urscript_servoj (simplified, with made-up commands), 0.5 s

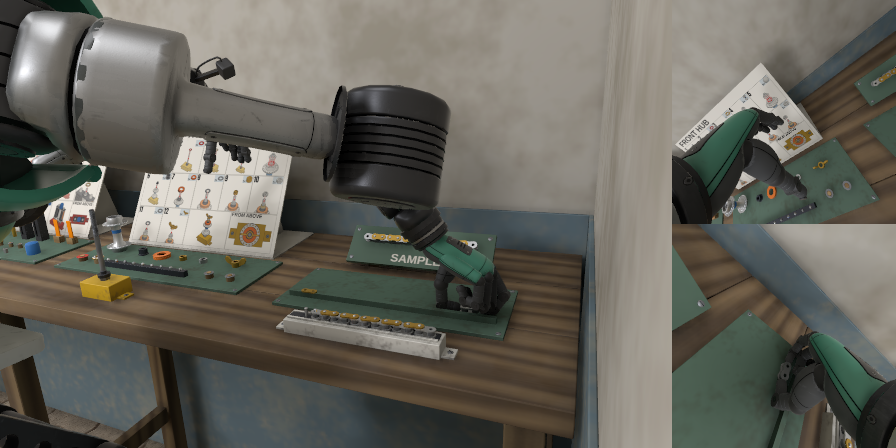R joints 69 56 -85 78 44 -86 116, 524 -452 2, -1 0 -100, 8 -100 0, 14, tips 17 26 107, 17 68 108, 6 43 74, -10 40 66, -21 40 59. L joints 58 3 -34 88 12 -100 34, 589 24 223, 0 0 -100, -100 0 0, 96, tips 15 12 123, 21 -106 124, 4 -106 125, -13 -107 122, -28 -104 102. Torso joints 284. Base. Camera -210 -598 370, 86 43 -28, 43 -90 -6
right: servoj([1.2126, 0.9708, -1.4815, 1.3619, 0.7717, -1.5084, 2.0177])
right: rq_move(217)
right: set_thumb([0.017, 0.026, 0.107])
right: set_index([0.017, 0.068, 0.108])
right: set_middle([0.006, 0.043, 0.074])
right: set_ring([-0.010, 0.040, 0.066])
right: set_little([-0.021, 0.040, 0.059])
left: servoj([1.0169, 0.0525, -0.5935, 1.5400, 0.2046, -1.7491, 0.6014])
left: rq_move(0)
left: set_thumb([0.015, 0.012, 0.123])
left: set_index([0.021, -0.106, 0.124])
left: set_middle([0.004, -0.106, 0.125])
left: set_ring([-0.013, -0.107, 0.122])
left: set_little([-0.028, -0.104, 0.102])
set_torso([0.284])
set_base([0.000, 0.000, 0.0000])

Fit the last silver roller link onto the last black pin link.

right: servoj([1.2287, 0.9816, -1.4701, 1.3821, 0.7792, -1.5328, 2.0040])
right: rq_move(255)
right: set_thumb([0.018, 0.030, 0.105])
right: set_index([0.018, 0.063, 0.106])
right: set_middle([0.006, 0.043, 0.069])
right: set_ring([-0.010, 0.040, 0.061])
right: set_little([-0.021, 0.040, 0.056])
left: servoj([1.0169, 0.0527, -0.5935, 1.5412, 0.2046, -1.7498, 0.6014])
